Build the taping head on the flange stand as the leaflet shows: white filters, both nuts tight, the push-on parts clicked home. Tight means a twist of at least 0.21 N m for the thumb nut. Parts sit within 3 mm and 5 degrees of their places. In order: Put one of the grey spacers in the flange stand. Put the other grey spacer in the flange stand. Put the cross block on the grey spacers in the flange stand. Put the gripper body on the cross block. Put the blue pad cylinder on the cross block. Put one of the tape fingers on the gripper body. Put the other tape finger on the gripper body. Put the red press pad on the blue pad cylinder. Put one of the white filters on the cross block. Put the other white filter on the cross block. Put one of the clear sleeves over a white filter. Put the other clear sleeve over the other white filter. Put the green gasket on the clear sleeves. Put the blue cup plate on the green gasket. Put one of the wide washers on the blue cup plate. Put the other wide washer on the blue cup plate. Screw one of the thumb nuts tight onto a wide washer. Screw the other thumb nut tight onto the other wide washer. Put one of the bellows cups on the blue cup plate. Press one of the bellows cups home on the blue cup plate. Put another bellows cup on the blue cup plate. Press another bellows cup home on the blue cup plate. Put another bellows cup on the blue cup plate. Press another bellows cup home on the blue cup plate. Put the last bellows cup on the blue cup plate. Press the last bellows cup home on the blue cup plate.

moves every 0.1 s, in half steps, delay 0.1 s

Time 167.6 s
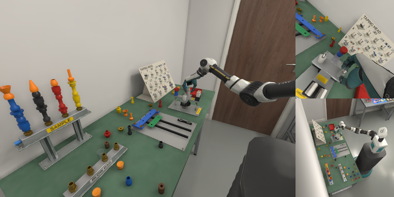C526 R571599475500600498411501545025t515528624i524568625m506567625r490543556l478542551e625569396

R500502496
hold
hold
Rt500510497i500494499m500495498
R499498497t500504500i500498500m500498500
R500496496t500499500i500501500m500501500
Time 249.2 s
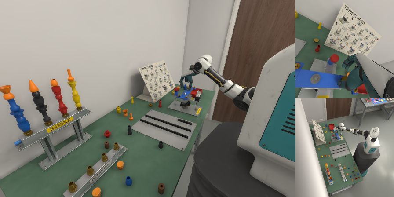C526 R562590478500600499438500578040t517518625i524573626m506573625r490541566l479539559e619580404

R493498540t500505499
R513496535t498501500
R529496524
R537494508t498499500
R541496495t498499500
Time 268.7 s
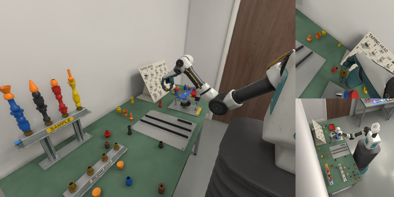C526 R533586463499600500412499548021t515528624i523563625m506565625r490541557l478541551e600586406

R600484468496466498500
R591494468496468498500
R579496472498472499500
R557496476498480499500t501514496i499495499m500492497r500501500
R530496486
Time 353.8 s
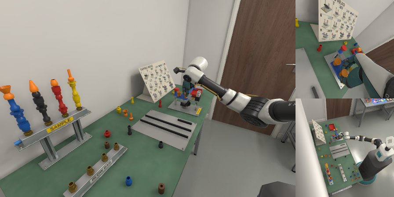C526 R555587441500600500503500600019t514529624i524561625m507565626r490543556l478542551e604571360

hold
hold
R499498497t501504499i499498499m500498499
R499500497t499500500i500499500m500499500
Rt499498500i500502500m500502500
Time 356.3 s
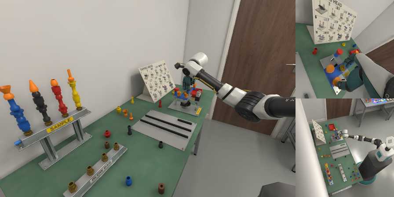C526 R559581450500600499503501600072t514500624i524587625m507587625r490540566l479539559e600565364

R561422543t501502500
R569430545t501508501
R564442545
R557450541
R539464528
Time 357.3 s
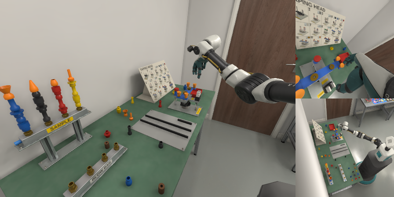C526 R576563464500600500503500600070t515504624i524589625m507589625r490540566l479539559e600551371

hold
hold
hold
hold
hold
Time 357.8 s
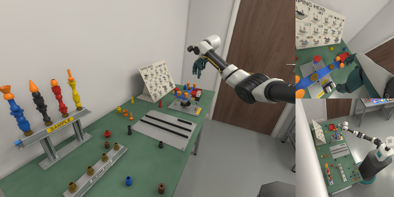C526 R576563464500600500503500600070t515504624i524589625m507589625r490540566l479539559e600551371

hold
hold
hold
hold
hold
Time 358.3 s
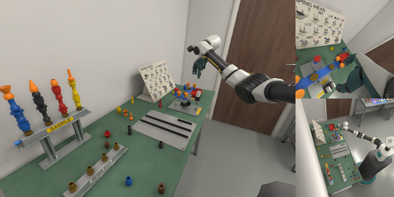C526 R576563464500600500503500600070t515504624i524589625m507589625r490540566l479539559e600551371

done
